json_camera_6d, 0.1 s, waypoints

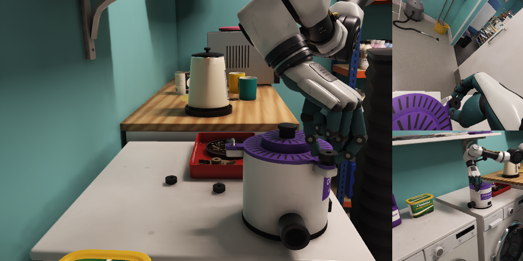R 204 31 525, 3 96 28, 79 15 -60, 21, tips 16 28 124, 24 63 126, 6 64 125, -10 40 64, -21 40 58. Base. Camera 354, -3 -96 -28
{"arm": {"position": [0.204, 0.031, 0.525], "rotation": [0.617, -0.241, 0.749, 0.786, 0.148, -0.600], "gripper": 0.021, "thumb": [0.016, 0.028, 0.124], "index": [0.024, 0.063, 0.126], "middle": [0.006, 0.064, 0.125], "ring": [-0.010, 0.040, 0.064], "little": [-0.021, 0.040, 0.058]}, "base": [0.000, 0.000, 0.000]}

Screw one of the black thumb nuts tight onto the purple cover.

{"arm": {"position": [0.205, 0.030, 0.525], "rotation": [0.627, -0.241, 0.741, 0.778, 0.150, -0.610], "gripper": 0.006, "thumb": [0.016, 0.043, 0.120], "index": [0.023, 0.054, 0.123], "middle": [0.006, 0.056, 0.122], "ring": [-0.010, 0.040, 0.061], "little": [-0.020, 0.040, 0.056]}, "base": [0.001, 0.000, 0.000]}
